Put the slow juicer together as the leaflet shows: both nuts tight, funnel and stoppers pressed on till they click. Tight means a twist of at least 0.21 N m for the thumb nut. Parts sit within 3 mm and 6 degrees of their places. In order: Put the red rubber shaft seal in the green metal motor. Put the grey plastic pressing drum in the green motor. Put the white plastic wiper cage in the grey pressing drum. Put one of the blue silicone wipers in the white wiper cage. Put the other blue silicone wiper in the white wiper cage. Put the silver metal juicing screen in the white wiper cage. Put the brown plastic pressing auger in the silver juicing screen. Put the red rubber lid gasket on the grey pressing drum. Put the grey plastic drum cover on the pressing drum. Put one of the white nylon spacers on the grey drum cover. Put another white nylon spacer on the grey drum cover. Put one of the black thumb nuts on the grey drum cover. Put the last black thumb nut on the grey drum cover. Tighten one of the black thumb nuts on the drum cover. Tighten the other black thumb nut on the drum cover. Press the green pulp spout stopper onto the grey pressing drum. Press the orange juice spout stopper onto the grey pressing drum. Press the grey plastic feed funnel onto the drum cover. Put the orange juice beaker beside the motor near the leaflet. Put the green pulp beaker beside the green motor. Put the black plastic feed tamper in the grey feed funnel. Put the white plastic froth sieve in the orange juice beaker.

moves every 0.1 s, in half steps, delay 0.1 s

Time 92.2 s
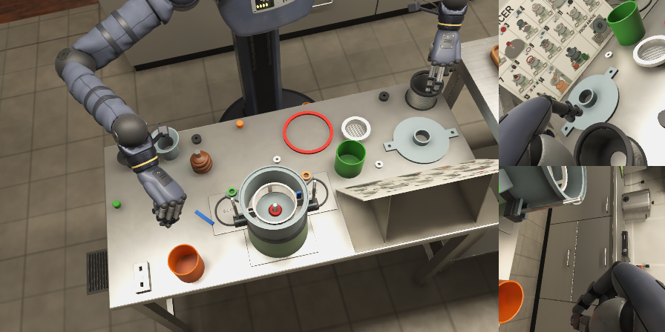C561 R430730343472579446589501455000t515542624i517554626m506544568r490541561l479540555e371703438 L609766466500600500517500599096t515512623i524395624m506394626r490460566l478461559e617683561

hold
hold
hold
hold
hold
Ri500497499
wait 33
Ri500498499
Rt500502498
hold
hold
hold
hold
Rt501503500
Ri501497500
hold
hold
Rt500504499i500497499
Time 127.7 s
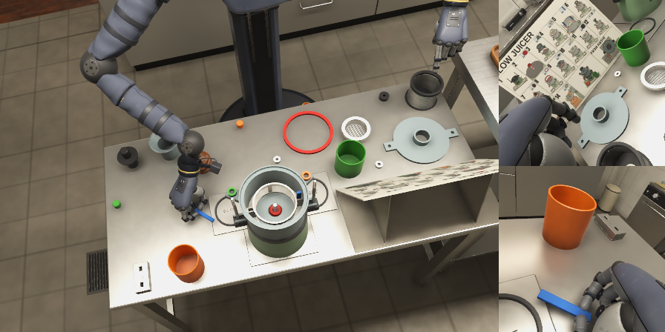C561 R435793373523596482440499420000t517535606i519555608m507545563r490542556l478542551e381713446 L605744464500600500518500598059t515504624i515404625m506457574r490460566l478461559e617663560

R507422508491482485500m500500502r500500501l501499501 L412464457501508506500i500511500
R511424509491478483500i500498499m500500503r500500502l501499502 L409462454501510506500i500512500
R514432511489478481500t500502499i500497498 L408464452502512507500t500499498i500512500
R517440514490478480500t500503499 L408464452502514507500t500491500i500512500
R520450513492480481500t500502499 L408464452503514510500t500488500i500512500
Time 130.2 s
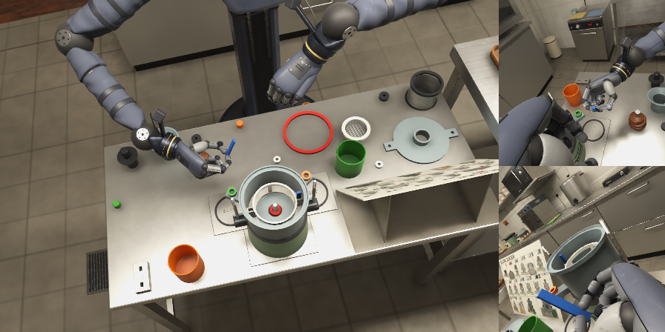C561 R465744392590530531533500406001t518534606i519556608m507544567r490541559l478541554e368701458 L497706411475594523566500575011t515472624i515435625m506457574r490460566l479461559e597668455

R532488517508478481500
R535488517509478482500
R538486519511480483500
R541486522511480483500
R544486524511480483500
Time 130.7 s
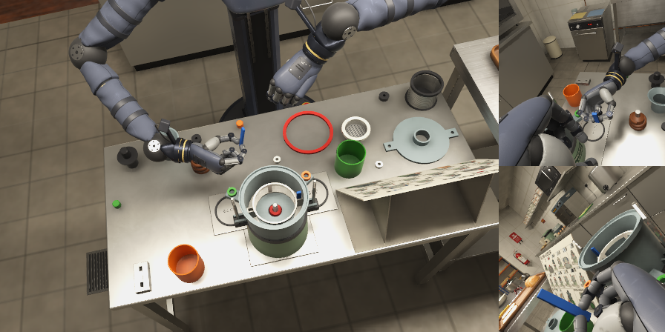C561 R475739398586510551551500414001t518534606i519556608m507544567r490541559l478541554e374709454 L497706411475594522566500575011t515472624i515435625m506457574r490460566l479461559e597668455

R548484527511478483500
R554484532512478484500
R561486535514480485500
R568486540514480485500e544540489
R562492538510484487500
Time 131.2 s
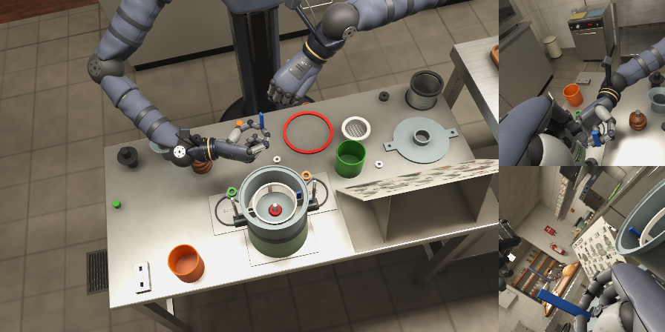C561 R489734407574491567567500426001t518534606i519556608m507544567r490541559l478541554e384718448 L497706411475594522566500575011t515472624i515435625m506457574r490460566l479461559e597668455

R546502528507488491500
R526506515505494496500
R511504506503498500500
hold
hold
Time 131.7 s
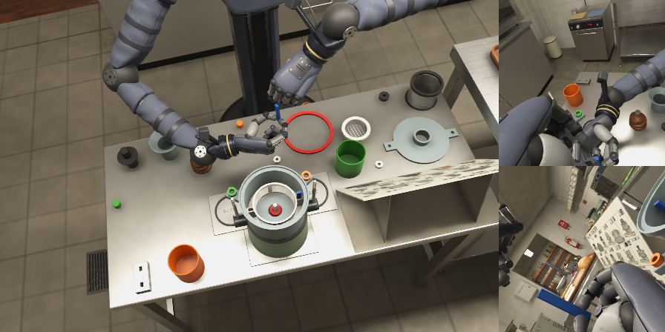C561 R498734412568483572573500431001t518534606i519556608m507544567r490541559l478541554e392724447 L497706411475594522566500575011t515472624i515435625m506457574r490460566l479461559e597668455

hold
L499502502500512500500
L497506500500524497500
L494510498501530496500
L494512498501534496500
L493514499500534497500
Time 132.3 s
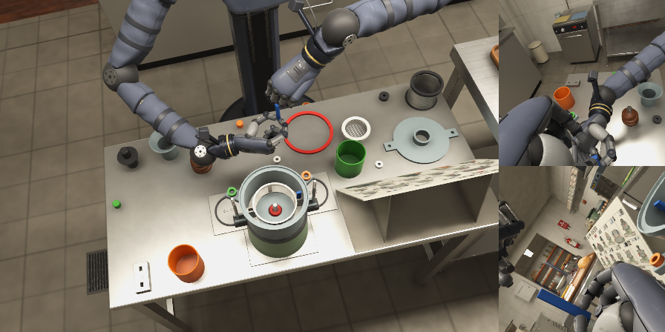C561 R498734413568483572573500431001t518534606i519556608m507544567r490541559l478541554e392724447 L497707411480595526577499564011t515472624i515435625m506457574r490460566l479461559e594670453

L494518501498532496500
L497528500498522496500
L499538502500512497500e491514495
L500544500e497516500
L501540498e500518503
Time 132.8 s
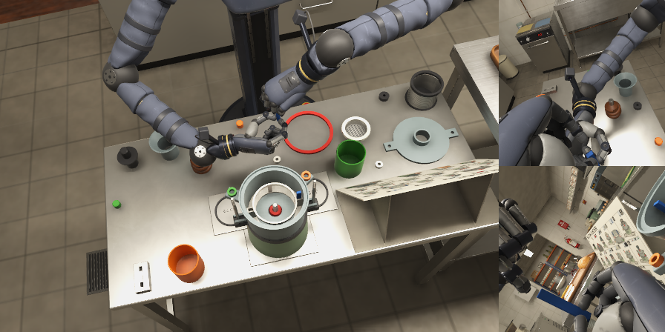C561 R498734412568483572573500431001t518534606i519556608m507544567r490541559l478541554e392724447 L496714411490595529590496544011t515472624i515435625m506457574r490460566l479461559e589675450

L500524500
hold
hold
R499500502 Lt499496500i500504500
L502500501i500505500
Li500505500
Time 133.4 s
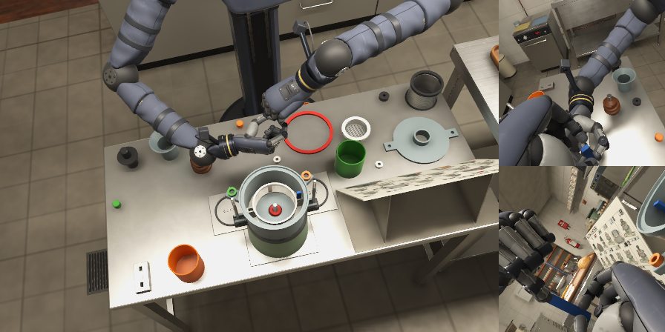C561 R498734413568483572573500431001t518534606i519556608m507544567r490541559l478541554e392724447 L496720411490595529590496544010t515471624i515436626m506457574r490460566l479461559e589678450

Lt500497500i500505500
Lt501497500i501505500
Li501506500
Lt500497501i501506500
Lt500497500i501506499
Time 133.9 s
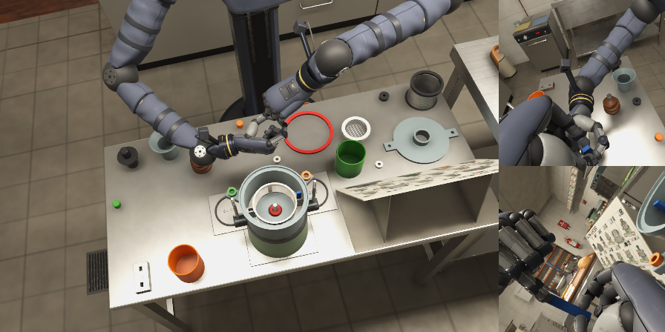C561 R498734413568483572573500431001t518534606i519556608m507544567r490541559l478541554e392724447 L496720411490595529590496544001t515466624i516444626m506457574r490460566l479461559e589678450

Lt500496500i500501499
Lt500496498i500505498
Lt500492497i501509497m500500497r500500498l500500498
Lt501490496i503514495r500500497
Rt501503499i500497499 Lm500500497l501500497
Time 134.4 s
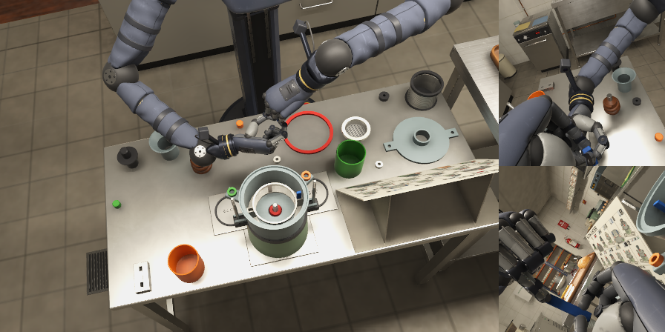C561 R498734413568483572573500431000t518534606i519556608m507544567r490541559l478541554e392724447 L496720411490595529590496544000t515464624i516447626m506457574r490460565l479461559e589678450

Lt502490497i502512496m500500497r500500497
Lm500500497r500500497l501499498
Lm500500497l500500498
Lm500500497r500500497l500500498
Ri500498499
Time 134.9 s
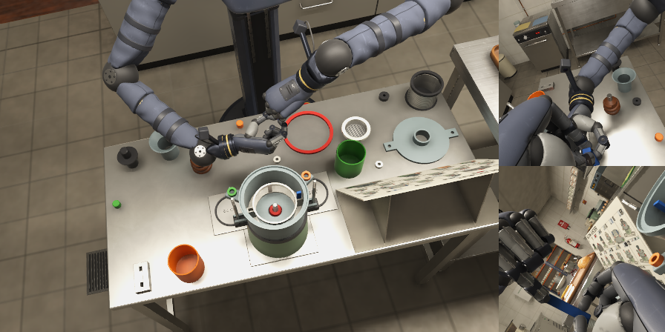C561 R498734413568483572573500431000t518534607i519555608m507544567r490541559l478541554e392724447 L496720411490595529590496544000t514464624i517448626m506456568r490460561l479460555e589678450

Rt500501500i500499500 Lt503489497i501510496m500500497r500499497l500499498
Rt500499500i500501500
Rt500498500i500502500 Lm500500497l500499498
Rt500496501i500504500 Lm500499498r499499498
Rt500495501i499505500
Rt499490500i498513500m500500503r500500502l500500502
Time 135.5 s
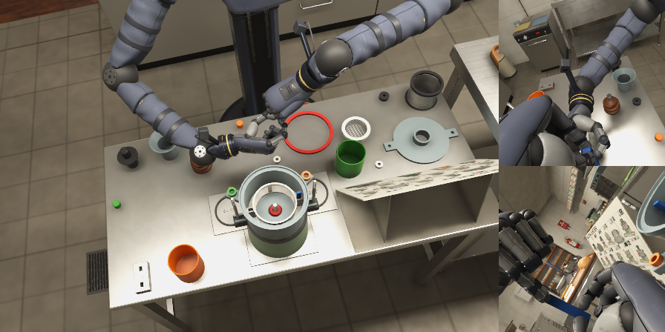C561 R498734413568483572573500431003t518532607i519557608m507544567r490541559l478541554e392724447 L496720411490595529590496544000t515464624i517448626m506456564r490459557l479459552e589678450

Rt499494499m500500505r500500503 Lm500499499r500498499l500499499
Rm500500505r500500504
Rm499500504l500500502
R498500499r500500502
R487504485r500500502
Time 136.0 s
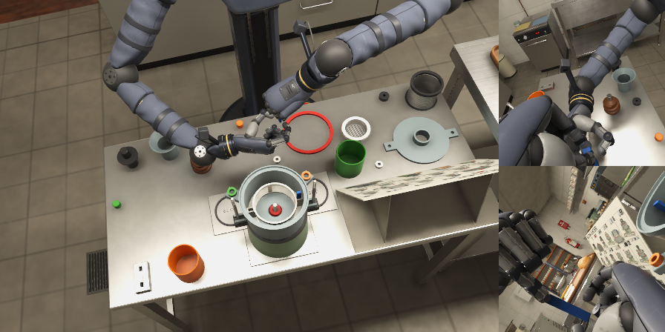C561 R498734413568483572573500431017t517524607i517570608m507544572r490541563l478541556e392724447 L496720411490595529590496544000t515464624i517448626m506455563r490457556l478458551e589678450

R472506468m500500501l500500501
R456510456496500502500
R445510450492502507500r500499501
R431508452483506515500l501499501
R421508461477510523500r500499501
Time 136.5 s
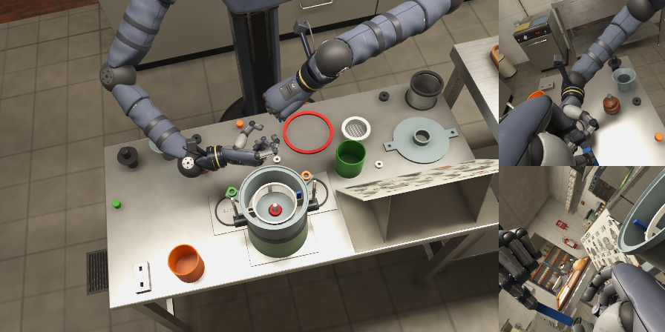C561 R489736404569487571572500431017t517524607i517570608m506544574r490541565l478541558e390721444 L496720411490595529590496544000t515464624i517448626m506455563r490457556l478458551e589678450

R423504475475510526500
R433502486475510526500l500499501 L498498499
R442500493476510527500 L495492481500494500500
R448500495476508527500e454446520 L489484461500486500500
R451498498478508526500 L483478444500476503500
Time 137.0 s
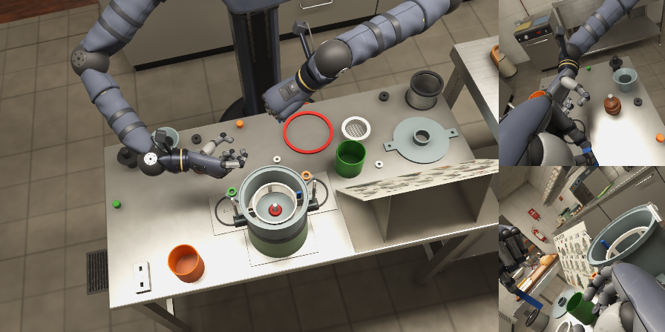C561 R470739397574520564565500424018t517524607i517570608m506544574r490540566l478539559e376706446 L495719409490595529589496545000t515464624i517448626m506455563r490457556l478458551e588677449

R454498500479510527500 L478476434500468503500t504489496
R458498502478510528500 L479478438499466502500
R460500502478510528500 L485480445500466500500
R462498503478510528500 L488484453499464502500
R464498505479510530500 L489486459499464502500e485474491
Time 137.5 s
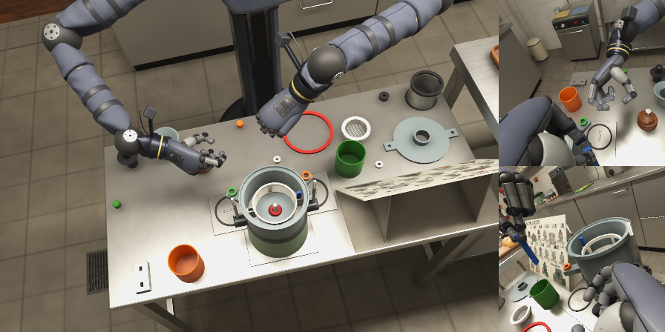C561 R457740396570551550558500418018t517524607i517570608m506544574r490540566l478539559e366688451 L490713393481595526573497568000t516464624i516448626m506455563r490457556l478458551e581673445

R464500505481510531500 L489486461499464502500e486468492
R462500506481510531500 L488488463499464502500
R462500506481508531500 L488490463499464502500
R462500506482508529500 L488490463499464502500
R462502506484510531500e512406494 L489492466499464502500
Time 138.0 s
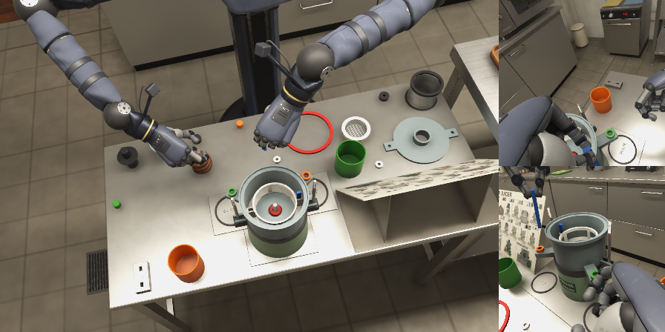C561 R446741397555577532550500413018t517524607i517570608m506544574r490540566l478539559e362665454 L486710382472594517546498589000t516463624i516448626m506455563r490457556l478458551e577666443

R461502508483510532500e526396482 L488492463497464500500
R460504509483510532500e536400477 L488494460497464500500
R454506507484510533500 L488494457499464502500
R448510508487510533500 L486500453500464500500
R443514509485510532500e539442479 L484504449500464500500t502490497
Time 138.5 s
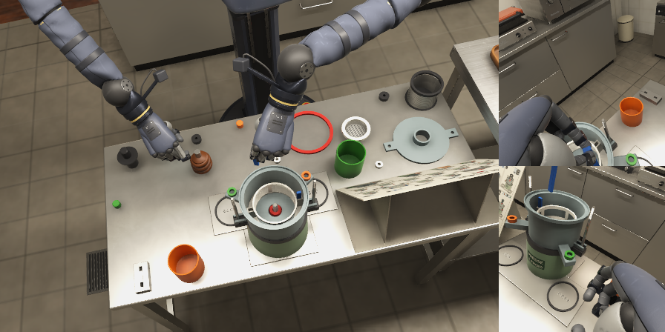C561 R433743398531594514542500409018t517524607i517570608m506544574r490540566l478539559e369639449 L483708371467594506514499599000t516463624i516448626m506455563r490457556l478458551e568661440

R434524510485510532500e532462479 L482516448497466500500e441524487
R432532513488508531500e528480474 L481530450497470500500
R451536510490506525500 L485550463499474502500
R471536505494506518500 L493562479499480502500
R488524503 L498560493498490499500e484548501
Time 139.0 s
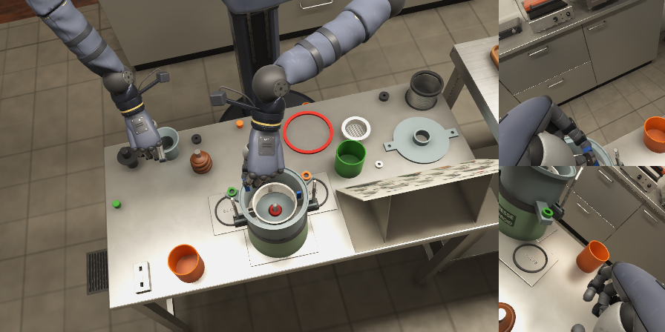C561 R417750401504600501534500406018t517524607i517570608m506544574r490540566l478539559e377631443 L478714357466594495484499599000t516464624i516448626m506455563r490457556l478458551e552666437

L501550498498496499500
L502544501
L500536503
L500522503
hold
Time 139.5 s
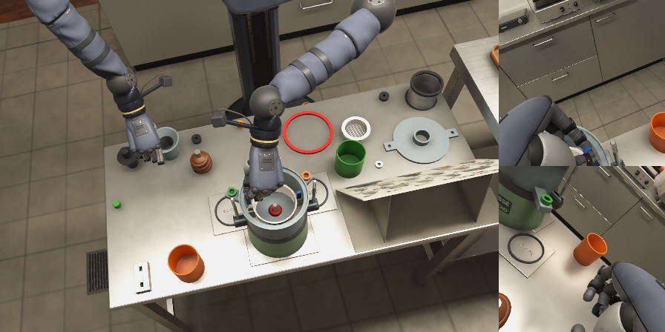C561 R415753401500600500532500405018t517524607i517570608m506544574r490540566l478539559e377632440 L478728356466594493479500598000t516464624i516448626m506455563r490457556l478458551e550676437

hold
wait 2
L500500500
R500500500 L501502498496500499500
L501504498493502499500e508516503
L502504497490502500500
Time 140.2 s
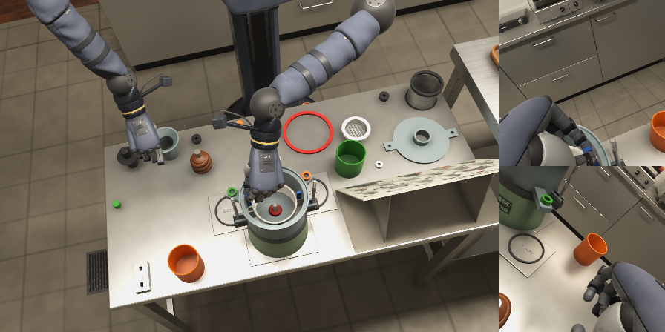C561 R415753401500600500533500405018t517524607i517570608m506544574r490540566l478539559e377632440 L478729356467594492479501598000t516464624i516448626m506455563r490457556l478458551e550677437

L502504497490502500500e509520505
L501504498t501490497
L500508500497500500500
L500510500
L500510503
